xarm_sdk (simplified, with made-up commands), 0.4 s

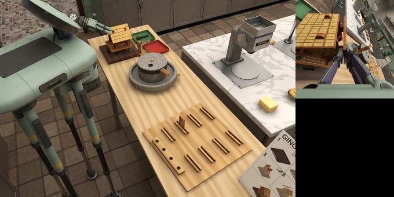R 646 308 209, 59 -69 -41, -27 -65 71, 6. Base. Camera -289 -984 1045, 51 52 -69, 68 -73 -5
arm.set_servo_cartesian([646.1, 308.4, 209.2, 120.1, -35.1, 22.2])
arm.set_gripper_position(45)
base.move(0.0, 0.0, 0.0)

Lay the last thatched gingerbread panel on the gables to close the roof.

arm.set_servo_cartesian([648.6, 313.4, 203.8, 120.0, -35.1, 22.3])
arm.set_gripper_position(3)
base.move(0.1, -0.2, 0.0)
